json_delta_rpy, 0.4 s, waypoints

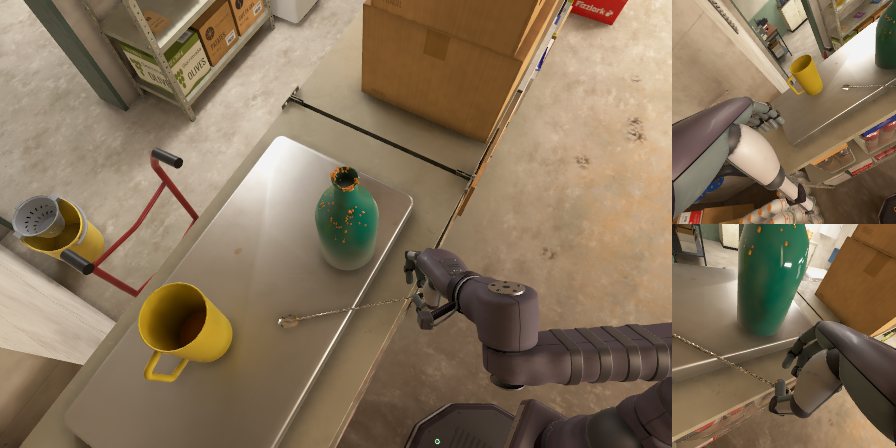R 542 -204 1335, 20 18 -96, 68 -73 0, 7, tips 16 25 122, 16 60 123, 7 35 80, -9 32 70, -22 32 62. L 456 195 1587, 0 0 -100, -100 0 0, 114, tips 15 24 137, 21 -109 141, 4 -109 140, -13 -110 136, -28 -111 118. Camera 522 43 2123, 24 -34 -91, -86 -51 -4

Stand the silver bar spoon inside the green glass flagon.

{"right": {"position": {"x": -3.1, "y": -1.1, "z": -46.8}, "rotation": {"roll": 0.0, "pitch": 0.1, "yaw": -1.5}, "grip": 0.07, "thumb": {"thumb_x": 0.1, "thumb_y": -0.5, "thumb_z": 0.2}, "index": {"index_x": -0.3, "index_y": 0.5, "index_z": 0.2}, "middle": {"middle_x": -0.1, "middle_y": 0.1, "middle_z": 0.4}, "ring": {"ring_x": 0.0, "ring_y": 0.0, "ring_z": 0.2}, "little": {"little_x": 0.0, "little_y": -0.1, "little_z": -0.5}}, "left": {"position": {"x": -0.2, "y": 0.1, "z": 0.1}, "rotation": {"roll": 0.0, "pitch": -0.1, "yaw": 0.0}}}
